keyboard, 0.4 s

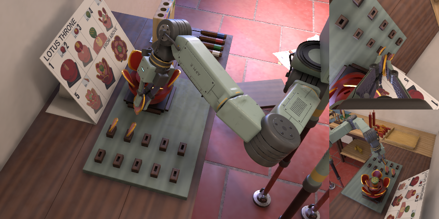R -33 785 692, -34 93 -16, -85 -38 -37, 7. Base. Camera 971, 4 76 64, 100 -5 0

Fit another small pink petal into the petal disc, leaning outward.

> a28 r12 w54 i1 q47 x7
